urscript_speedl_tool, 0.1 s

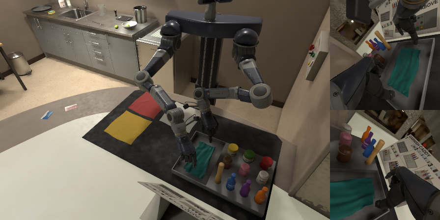R 89 880 599, 6 99 -12, 36 -13 -92, 51, tips 15 2 125, 15 92 126, 6 44 74, -10 40 66, -22 39 60. L 195 880 750, 3 99 -12, -33 12 94, 51, tips 15 -2 124, 15 -91 126, 7 -43 74, -10 -40 66, -21 -39 59. Base. Camera 989, -3 67 74, 100 4 0

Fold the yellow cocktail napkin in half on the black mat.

speedl(in_tool([-0.114, -0.123, -0.052, 0.07, -0.06, 0.30]), a=5) # right
rq_move(120) # right
set_thumb([0.000, 0.000, 0.000]) # right
set_index([0.000, 0.000, 0.000]) # right
set_middle([0.000, 0.000, 0.000]) # right
set_ring([0.000, 0.000, 0.000]) # right
set_little([0.000, 0.000, 0.000]) # right
speedl(in_tool([0.068, 0.053, -0.046, -0.09, 0.05, 0.24]), a=5) # left
rq_move(120) # left
set_thumb([0.000, 0.000, 0.000]) # left
set_index([0.000, 0.000, 0.000]) # left
set_middle([0.000, 0.000, 0.000]) # left
set_ring([0.000, 0.000, 0.000]) # left
set_little([0.000, 0.000, 0.000]) # left
set_base([0.000, 0.000, 0.00])
